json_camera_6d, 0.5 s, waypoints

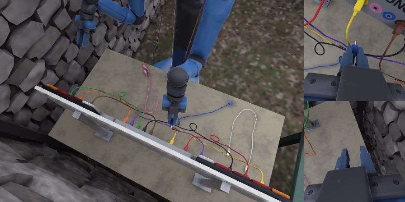R -359 -301 946, -35 79 51, -81 -53 26, 26. L 88 85 804, -3 77 63, -99 -11 9, 11. Base. Camera 1042, -5 -37 -93
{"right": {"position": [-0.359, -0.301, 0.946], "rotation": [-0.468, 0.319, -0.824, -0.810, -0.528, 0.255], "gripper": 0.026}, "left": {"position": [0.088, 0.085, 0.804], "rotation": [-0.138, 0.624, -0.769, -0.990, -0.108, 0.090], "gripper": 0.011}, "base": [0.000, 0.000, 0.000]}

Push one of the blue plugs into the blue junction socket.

{"right": {"position": [-0.359, -0.301, 0.946], "rotation": [-0.468, 0.319, -0.824, -0.810, -0.528, 0.256], "gripper": 0.026}, "left": {"position": [0.039, 0.116, 0.784], "rotation": [-0.401, 0.541, -0.739, -0.900, -0.386, 0.205], "gripper": 0.000}, "base": [0.000, 0.000, 0.000]}
